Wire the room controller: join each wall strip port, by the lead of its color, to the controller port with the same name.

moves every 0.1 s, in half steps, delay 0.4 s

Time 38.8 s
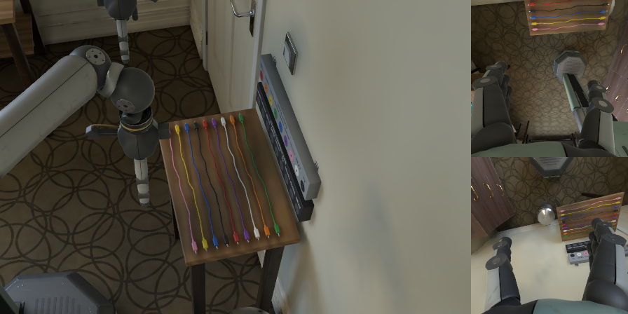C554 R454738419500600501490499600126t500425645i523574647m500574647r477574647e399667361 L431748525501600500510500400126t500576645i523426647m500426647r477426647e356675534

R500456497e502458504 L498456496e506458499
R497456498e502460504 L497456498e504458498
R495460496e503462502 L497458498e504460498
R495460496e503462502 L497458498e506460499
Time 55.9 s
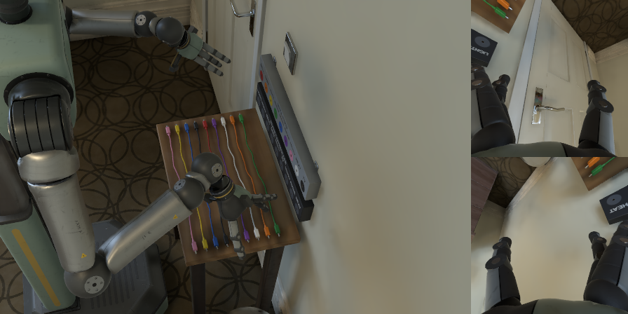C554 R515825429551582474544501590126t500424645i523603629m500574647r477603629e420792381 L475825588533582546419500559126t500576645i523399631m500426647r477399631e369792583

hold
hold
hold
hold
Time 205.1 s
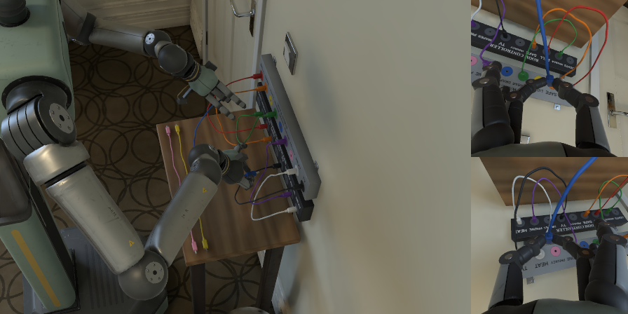C554 R514830475551578535462484591007t500486644i523577646m500510646r477578645e454769373 L496818538562577516457516589006t500513644i523419644m500489646r477422645e388794578

R536564530i500500499 L506502501
R527548523 L504502501
R517530515 L502500500
R506514508
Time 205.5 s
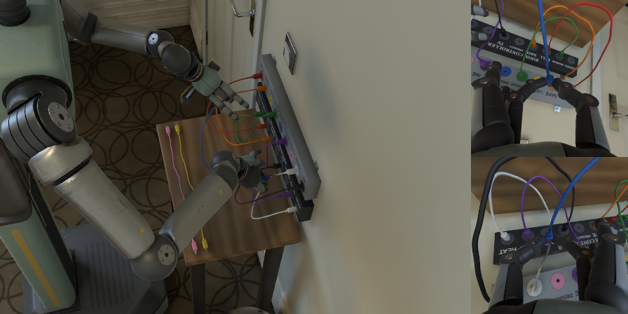C554 R526848484548580536461482590006t500487643i523578645m500510645r477577645e457776386 L498819539562577515457517589006t500513644i523419644m500489646r477422645e389794578

R500504502t500524487i500499501m500462474r500499501
Rt500519491i500495502m500469482r500495502
Rt500513494m500477488
Rt500512495i500498501m500479489r500498501
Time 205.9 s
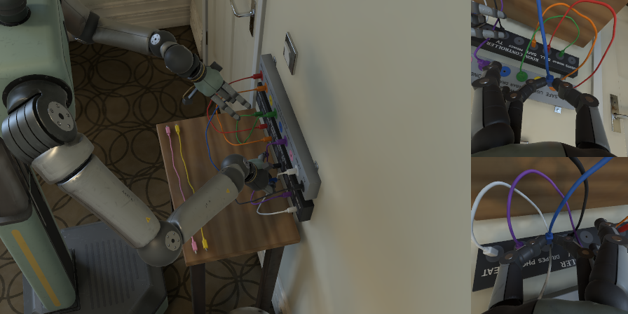C554 R532858488549580536461482591006t500487643i523578645m500510645r477577645e459780395 L500820539562577515457517589006t500513644i523419644m500489646r477422645e390793578

Rt500513495i500502500m500478489r500502499
R497496497
R492486490
R486472482t500515494i500501499r500502499
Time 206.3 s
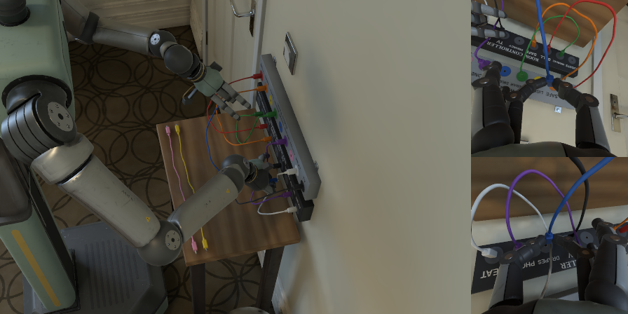C554 R532858488549579536461482591007t500486644i523574646m500511646r477574647e459780396 L500819539562577515457517589006t500513644i523419644m500489646r477422645e390793578

R482464475
R485468471
R501498482500504500500
R519526497500506500500
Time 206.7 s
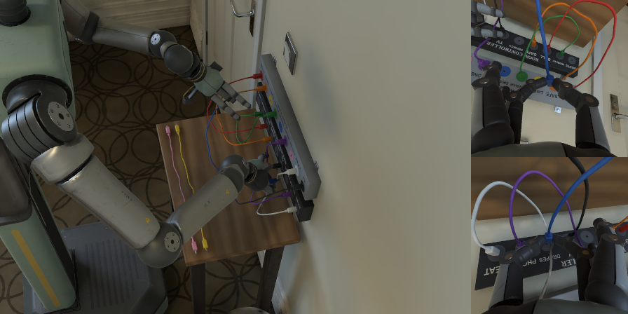C554 R531856487549579536461483591007t500485644i523576646m500510646r477576646e459779395 L500820539562577515457517589006t500513644i523419644m500489646r477422645e390793578

R528528505500504500500 L500500502
R527516507
R523506506
R517500506
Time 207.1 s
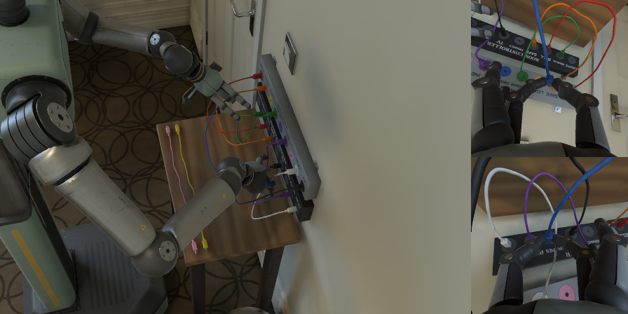C554 R530854482549579535463482591007t500486644i523577645m500510646r477577645e457778389 L499819539562577515457517589006t500513644i523419644m500489646r477422645e390793578

R508498508
R499502512
R494504515498502500500
R494504515
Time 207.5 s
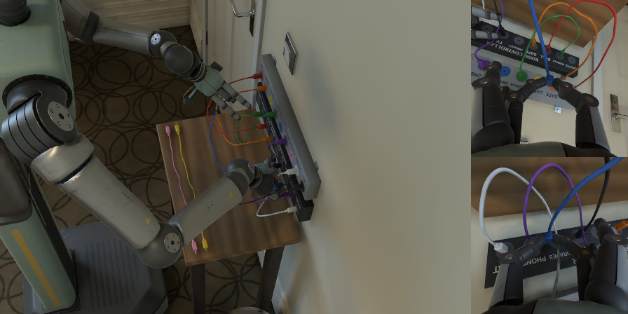C554 R536857483550579535464482592007t500486644i523577645m500510646r477577645e459779394 L500820539562577515457517589006t500513644i523419644m500489646r477422645e390793578

R494502515
R495502513
R496500507
hold
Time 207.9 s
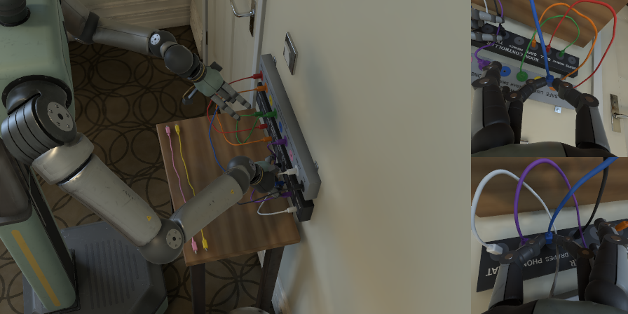C554 R536858486550580534465483592007t500486644i523577645m500510646r477577645e460779397 L500820539562577515457517589006t500513644i523419644m500489646r477422645e390793578

R498498500
hold
hold
R502496500
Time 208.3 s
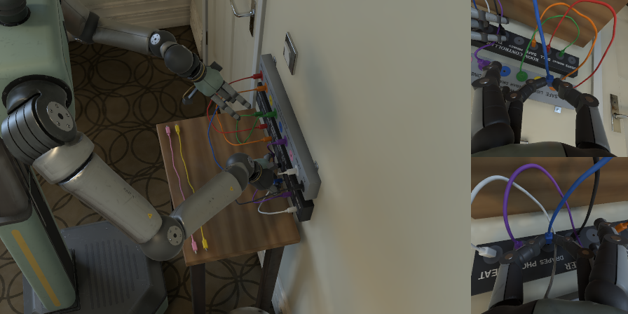C554 R536859488550580534465483592007t500486644i523577645m500510646r477577645e460780399 L500820539562577515457517589006t500513644i523419644m500489646r477422645e390793578

R505496503500502500500
R511496505
R514496503
R517496504t500516493i500501500m500475487
R521498505t500520490m500471483
R525498506t500523488m500466479
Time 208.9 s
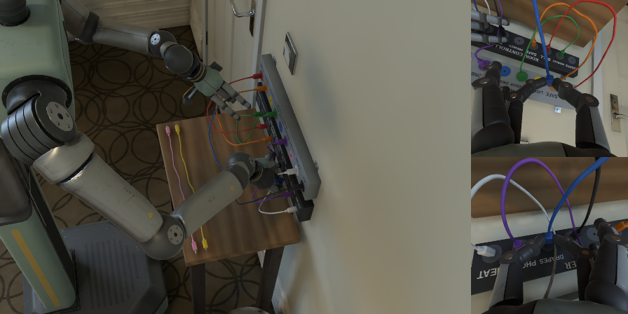C554 R536859489550580533466483592007t500486644i523577645m500510646r477577645e460780400 L500820539562577515457517589006t500513644i523419644m500489646r477422645e390793578

R526496504t500525486m500463475
R521496505t500528484m500459471
Rt500530482m500456466
hold
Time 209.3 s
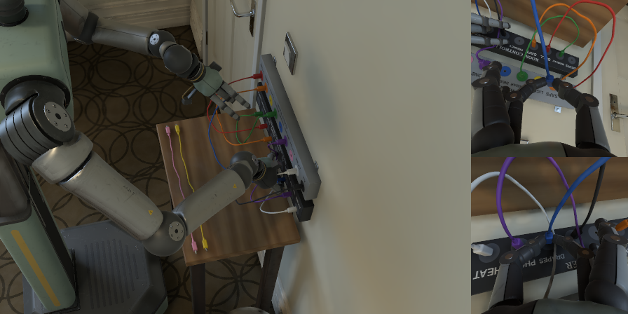C554 R539858489550580533465483592007t500486644i523578645m500510646r477577645e461780402 L499819539562577515457517589006t500513644i523419644m500489646r477422645e390793578

hold
R514494503
R510494502
R506496501
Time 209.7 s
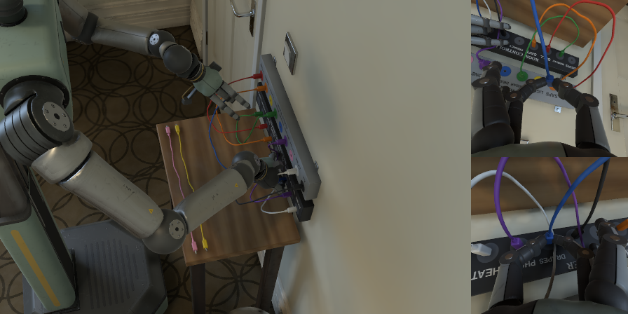C554 R539859489549580533465483592006t500487643i523578645m500511645r477577645e462780403 L499819539562577515457517589006t500513644i523419644m500489646r477422645e391793578

R502496500
R498496500
R496496499m500456467r500501500
R494496499t500522488i500506497m500466478r500507497
Rt500506497i500514492m500488494r500517491
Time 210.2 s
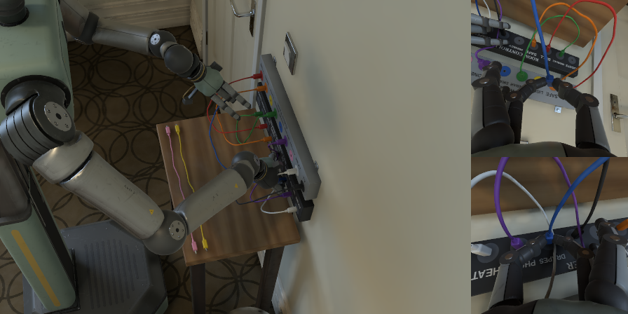C554 R539859489550580533465483592006t500487643i523578645m500511645r477577645e462780402 L500820539562577515457517589006t500513644i523419644m500489646r477422645e391793578

Rt500494501i500518489m500506500
Rt500492502i500516489m500509501r500515490
Rt500492501i500512491m500510501r500509493
R498498500t500495501i500508494m500506501r500507494
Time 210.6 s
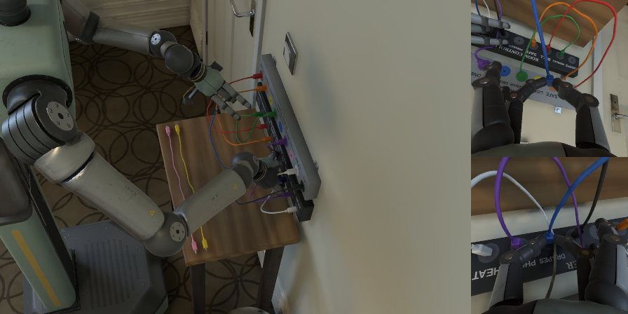C554 R539859489550580533466483592006t500487643i523579645m500511645r477580644e461780402 L500820540562577515457517589006t500513644i523419644m500489646r477422645e390793578

Rt500498500m500502500r500504496
R498496500r500504496
R489484495t500501500m500499500
R479468486r500502498
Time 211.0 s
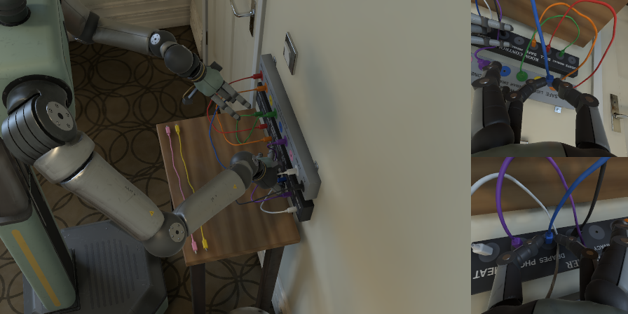C554 R538858489550580533466483592020t500480645i523598633m500518646r477598633e461780401 L500819539562577515457517589006t500513644i523419644m500489646r477422645e390793578

R470454480e496486460
R463442474r500503497e496482451
R454428470r500507494
R447418466r500508492
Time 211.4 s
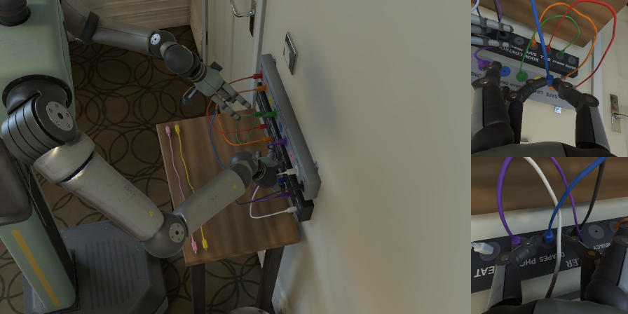C554 R538857489550580533466483592023t500479645i523603629m500520646r477599633e461780400 L500820540562577515457517589006t500513644i523419644m500489646r477422645e390793578

R445412463502500499500r500508493
R444412461r500503497
R445416455501500496500
R453420451501502494500r500501499 L499498498500502500500
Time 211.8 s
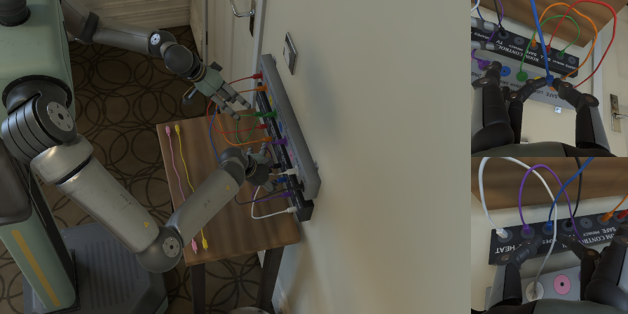C554 R530845484551580533466483592022t500479645i523603629m500519646r477598634e459776389 L500820539562577515457517589006t500513644i523419644m500489646r477422645e390793578

R469442453502512492500 L504496491500506500500
R486468457500522492500 L513496481500510500500
R498484458498528491500 L524494471500516502500
R506492460498532491500 L535490461500522502500
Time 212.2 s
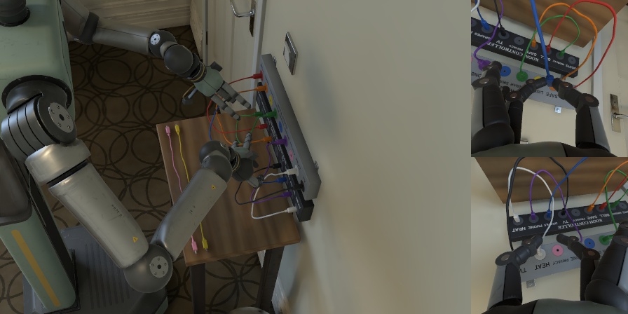C554 R518826475552578534465483592022t500479645i523603629m500519646r477602630e455771376 L500820539562577515457517589006t500513644i523419644m500489646r477422645e390793578

R510498459498534491500 L539488452500526502500
R513500456498534491500 L542486449500530502500
R511500455498532493500 L541492451500530502500
R510498459498532493500 L540500456500526502500
